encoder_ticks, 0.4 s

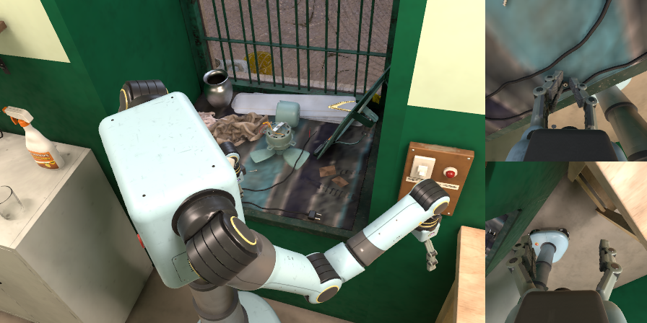R joints 30 0 86 0 -115 0, 516 -241 248, 0 0 -100, 0 -100 0, 104. L joints -21 20 98 19 -76 12, 236 352 12, 1 0 -100, 17 -99 1, 13. Torso joints 553. Camera -49 -677 1342, 21 65 -73, 90 -43 -12
2386,2048,3027,2047,738,2048,104,1809,2275,3168,2267,1185,2190,13,553

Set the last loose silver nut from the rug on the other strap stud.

2386,2048,3028,2047,738,2048,104,1804,2276,3172,2268,1186,2192,13,552
